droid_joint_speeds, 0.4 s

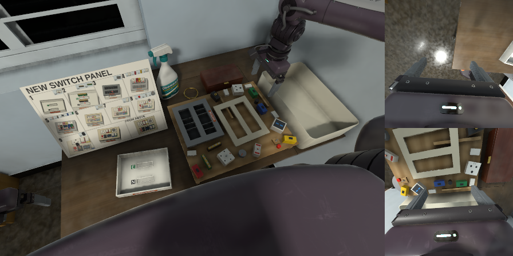R joints 106 66 -116 85 -79 7 18, 485 -441 196, 0 0 -100, 100 0 0, 110. L joints 96 92 -114 115 -73 -8 112, 332 421 127, 0 0 -100, 0 -100 0, 110. Torso joints 744. Base. Head -20 60. Camera 117 -23 698, 47 -17 -87, -34 -94 0

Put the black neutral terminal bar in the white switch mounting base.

[-0.08, 0.08, 0.06, 0.41, 0.05, -0.13, 0.29, 0.36, 0.00, 0.00, 0.00, 0.00, 0.00, 0.00, 0.00, 0.00, 0.000, 0.000, 0.000, 0.000, 0.00, 0.00]
